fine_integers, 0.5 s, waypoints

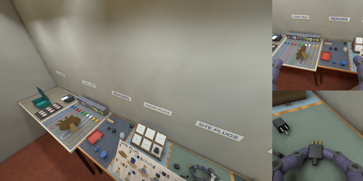R 288 -428 13, 72 32 -62, 41 -91 0, 21, tips 0 -23 145, 0 15 145. L 263 535 554, 80 -33 -50, -38 -92 0, 126, tips 0 75 146, 0 -74 147. Base. Camera 100 -7 805, 84 -9 -54, -11 -99 0
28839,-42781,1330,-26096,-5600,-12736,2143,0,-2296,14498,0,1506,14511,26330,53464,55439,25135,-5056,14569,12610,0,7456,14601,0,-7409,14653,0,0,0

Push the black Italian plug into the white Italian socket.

28817,-42908,1184,-26155,-5598,-12698,648,0,937,12882,0,-2703,11814,26323,53474,55440,25135,-5054,14566,12610,0,7456,14601,0,-7409,14653,0,-4,0
